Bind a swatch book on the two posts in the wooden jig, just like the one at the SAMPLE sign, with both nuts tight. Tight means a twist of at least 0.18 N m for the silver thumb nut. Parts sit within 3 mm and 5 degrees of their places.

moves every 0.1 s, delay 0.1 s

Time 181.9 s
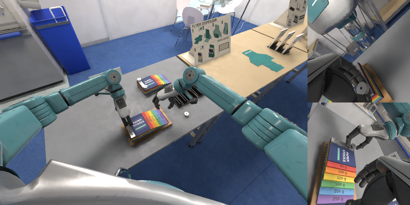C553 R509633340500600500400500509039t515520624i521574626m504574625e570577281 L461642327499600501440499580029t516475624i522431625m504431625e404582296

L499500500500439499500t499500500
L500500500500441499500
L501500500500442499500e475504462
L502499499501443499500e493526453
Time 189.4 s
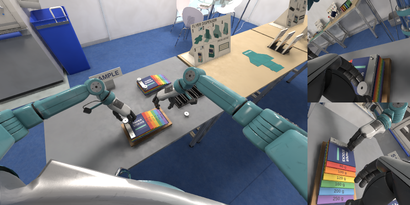C553 R509633340500600500401500512039t515520624i521574626m504574625e570578281 L461642327500600500403500526033t515477624i521430626m504430626e391583285

R509500496500523500500 L500497500
R512500493500528500500 L500494500
R516500491500532500500 L500491500
R521500487500535500500 L501488500500498500500t500504500i500496500m500496500
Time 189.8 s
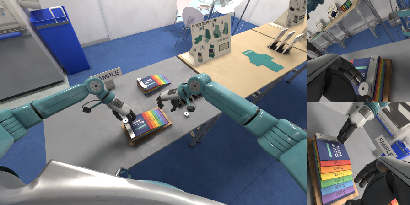C553 R514633338500600500411500546039t515520624i521574626m504574625e580581276 L461640327500600500403500526032t515477624i521430626m504430626e391582285

R527499484500536501500 L502486501500495500500
R533499481500535501500 L507488502500485500500
R538500478500533500500 L513495504500472500500
R542499477500528500500 L524500506500462500500
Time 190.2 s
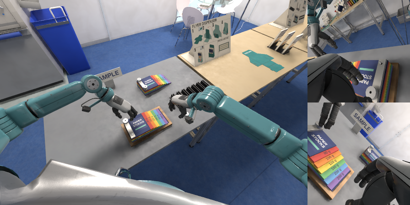C553 R526632331500600500445500584039t515520624i521574626m504574625e592586264 L463635327500600500401499510040t515480624i521426626m504426626e389580285

R543499476500521500500 L536501508500457500500
R544500475499514500500 L548499511500459499500
R544500475499511500500 L557499514501464499500
R545500475499509500500 L562499517501472499500
